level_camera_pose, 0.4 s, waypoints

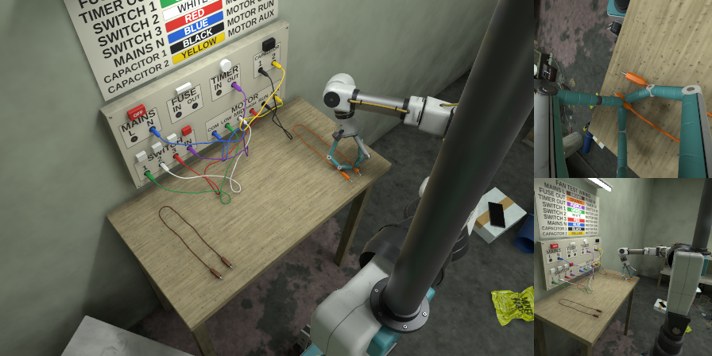R 305 1039 805, 27 86 -44, -44 52 74, 7, tips 0 -6 165, 11 4 168, -11 5 167. Base. Camera 1036, 1 80 60, 100 -1 0
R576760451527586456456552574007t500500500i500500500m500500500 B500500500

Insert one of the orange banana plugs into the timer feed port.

R576755451527585456456552573000t500503498i489496494m510496494
